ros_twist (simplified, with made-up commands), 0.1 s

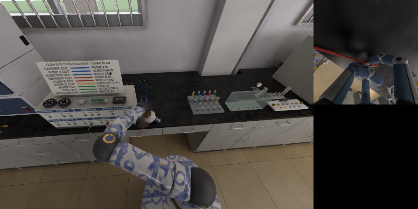R 532 122 2, 23 -30 -92, 56 -73 38, 27, tips 0 28 101, 16 9 133, -16 9 132. Base. Head -5 47. Camera 19 144 749, 68 -6 -73, -9 -100 0

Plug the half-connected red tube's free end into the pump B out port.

twist: {linear: {x: -0.008, y: -0.001, z: 0.004}, angular: {x: -0.02, y: 0.02, z: -0.01}}
gripper: {position: 0.027}
thumb: {thumb_x: 0.000, thumb_y: 0.000, thumb_z: 0.000}
index: {index_x: 0.000, index_y: 0.000, index_z: 0.000}
middle: {middle_x: 0.000, middle_y: 0.000, middle_z: 0.000}
cmd_vel: {linear: {x: 0.000, y: 0.000}, angular: {z: 0.00}}
head: {pan: 0.00, tilt: 0.00}
